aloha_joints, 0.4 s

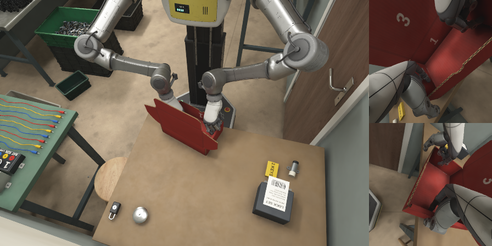R joints 56 36 -89 118 36 -64 42, 470 -12 879, -6 -27 -96, 50 83 -26, 3, tips 16 33 133, 19 56 129, 7 48 68, -11 46 56. L joints 74 50 -120 129 23 -77 98, 480 203 898, -10 40 -91, -96 21 19, 44, tips 12 -10 134, 16 -93 135, 7 -47 81, -11 -44 72. Torso joints 842. Base. Camera 1036 279 1808, -49 -21 -84, -28 96 -7
[1.297, 0.876, -2.098, 2.247, 0.399, -1.342, 1.706, 0.43, 0.012, -0.010, 0.134, 0.016, -0.093, 0.135, 0.007, -0.047, 0.081, -0.011, -0.044, 0.072, 0.982, 0.627, -1.562, 2.052, 0.636, -1.124, 0.733, 0.03, 0.016, 0.033, 0.133, 0.019, 0.056, 0.129, 0.007, 0.048, 0.068, -0.011, 0.046, 0.056, 0.842, 0.000, 0.000, 0.000]

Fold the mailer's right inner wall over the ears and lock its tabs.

[1.292, 0.873, -2.101, 2.219, 0.438, -1.292, 1.678, 0.44, 0.012, -0.010, 0.134, 0.013, -0.096, 0.134, 0.007, -0.047, 0.080, -0.012, -0.045, 0.073, 0.951, 0.627, -1.563, 2.024, 0.616, -1.085, 0.733, 0.00, 0.018, 0.059, 0.124, 0.020, 0.054, 0.129, 0.007, 0.048, 0.068, -0.011, 0.047, 0.060, 0.840, 0.000, 0.000, 0.000]
